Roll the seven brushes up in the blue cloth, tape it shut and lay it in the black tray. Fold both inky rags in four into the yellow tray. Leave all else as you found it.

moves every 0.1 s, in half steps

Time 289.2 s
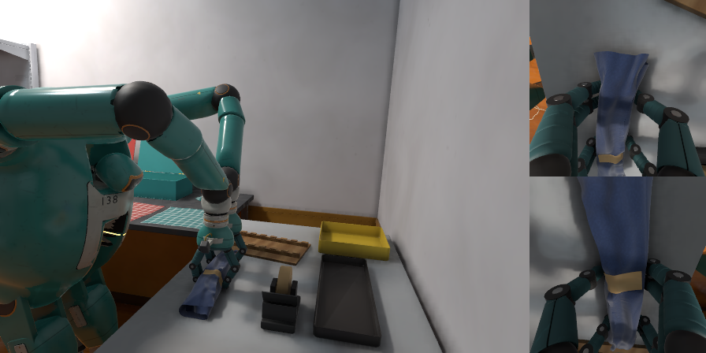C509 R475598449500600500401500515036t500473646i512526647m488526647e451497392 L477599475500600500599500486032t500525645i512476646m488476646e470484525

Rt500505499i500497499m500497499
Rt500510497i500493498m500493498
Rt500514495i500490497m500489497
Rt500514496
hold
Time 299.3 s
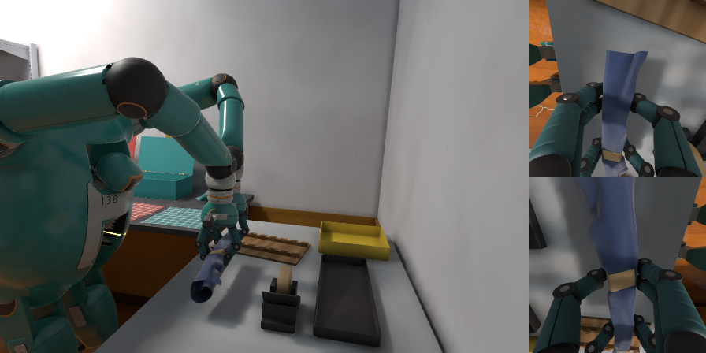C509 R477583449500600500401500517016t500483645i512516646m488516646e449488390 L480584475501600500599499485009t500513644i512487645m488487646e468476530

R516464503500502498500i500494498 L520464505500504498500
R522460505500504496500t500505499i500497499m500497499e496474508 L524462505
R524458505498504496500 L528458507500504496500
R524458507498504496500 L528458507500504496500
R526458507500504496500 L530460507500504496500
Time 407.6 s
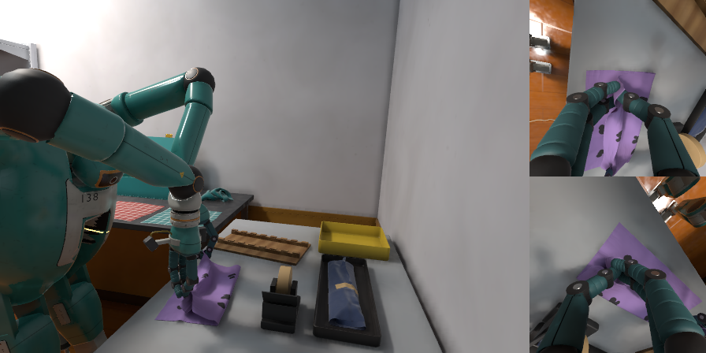C509 R462590420500600500439500579000t500497645i512499644m488508648e424497366 L464591472533594506594467499000t500505645i512495647m488497647e452475511

R483516499 L477520501498502494500
R489510499 L482514502500502494500
R492508501 L488510502500502494500
R494506500 L492506501
R498502501 L496504499
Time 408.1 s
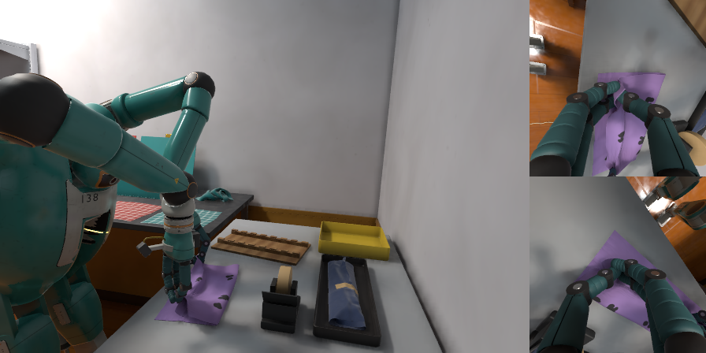C509 R459593420500600500439500579000t500497645i512499644m488508648e424499365 L460595472538593505593462498000t500505645i512495647m488497648e452478508

hold
hold
R500500500
hold
R498498501497498503500 L500498500
R498496501494498506500
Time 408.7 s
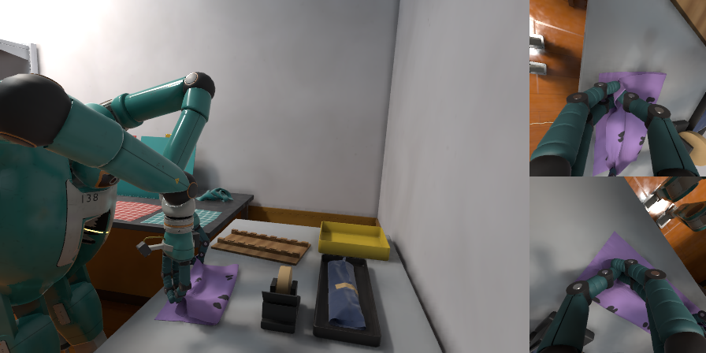C509 R459593420498600499439500579000t500497645i512499644m488508648e424499365 L459595472537593505593463498000t500505645i512495647m488497648e452478508

R499494503490500514500 L498496501
R497494503485500520500 L499494503
R495492504482500523500 L499494503
R492492502479500526500 L498494501
R494492502479500526500 L498494501
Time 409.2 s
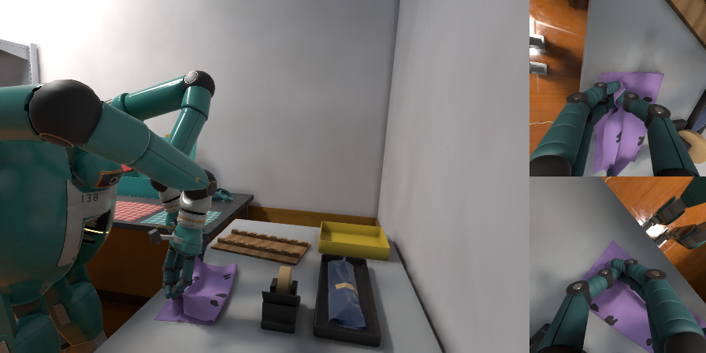C509 R457591421479596483439500579000t500497645i512499644m488508648e430499375 L459594472537593504593463498000t500505645i512495647m488497648e452477509

R494492502481500525500 L498494501
R494496502484500522500e520506548 L498496501
R497500503487500517500 L498500501
R501506502490500509500 L498506501
R500516500 L498510501
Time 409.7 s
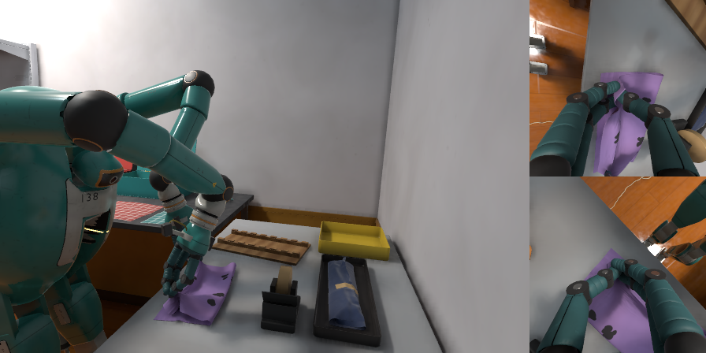C509 R456591421464589473439500579000t500497645i512499644m488508648e435502386 L458594473537593505593463498000t500505645i512495647m488497648e452477509

R502518499498500501500 L500510500
R502518499 L501512502
R502518499 L499512503
R503516501 L499510503e509516508
R500512500 L500508500e511520513
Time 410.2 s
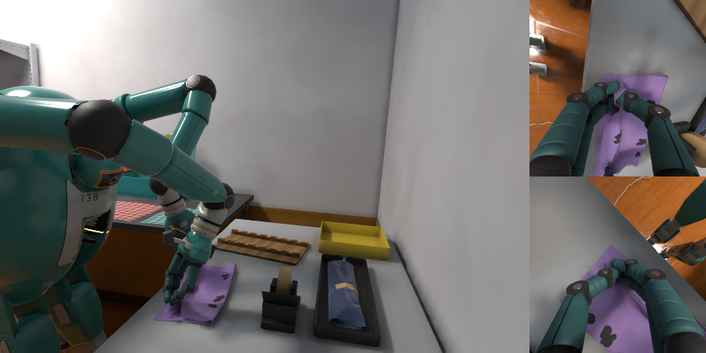C509 R456595421464589472439500579000t500497645i512499644m488508648e436505387 L458597473537593505593463498000t500505645i512495647m488497648e453480509

R500510500 L500506500e509518514
R502502499500500500500
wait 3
Rt500514492
Rt500506495i500501499m500492495
Rt500491499i500514501m500505498
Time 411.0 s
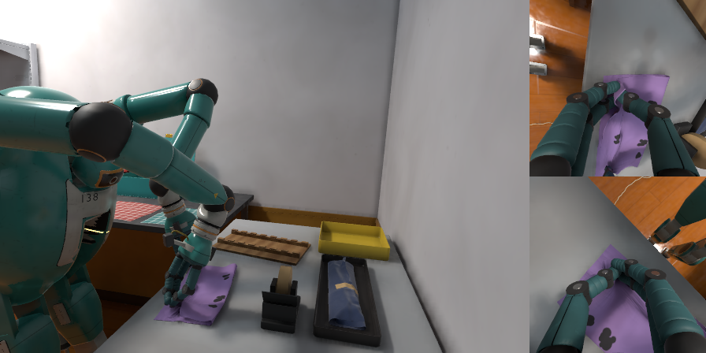C509 R456596421464589472439500579000t500496645i512499644m488508648e436506388 L458597473537593504593463498000t500505645i512495647m488497648e454482511

Rt500481500i500523502m500514499
Rt500479501m500516500
Rt500486502i500514502
R500500500t500494501
Rm500502500
